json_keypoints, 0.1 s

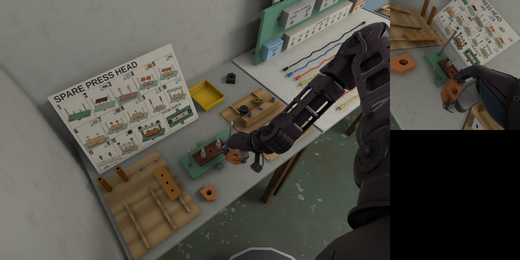R 309 -325 68, 0 0 -100, 97 -24 0, 43, tips 13 11 105, 20 67 105, 6 67 106, -8 35 47, -18 34 43. Base. Camera 248 50 741, 27 -51 -81, -92 -39 -6
{"arm": {"points": [309.6, -325.6, 188.2, 278.5, -317.6, 68.3, 340.0, -333.1, 68.1], "thumb": [12.6, 11.3, 104.7], "index": [20.1, 67.2, 105.5], "middle": [5.6, 67.3, 105.7], "ring": [-8.1, 34.7, 47.4], "little": [-18.2, 34.5, 43.4]}, "base": [0.0, 0.0, 0.000]}

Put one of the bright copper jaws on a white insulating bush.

{"arm": {"points": [328.9, -323.5, 200.9, 304.4, -323.1, 81.0, 352.7, -323.5, 80.9], "thumb": [13.7, 29.8, 101.6], "index": [19.5, 56.9, 104.3], "middle": [5.2, 57.0, 103.5], "ring": [-8.2, 34.7, 47.2], "little": [-18.2, 35.4, 42.4]}, "base": [0.1, 0.1, 0.000]}
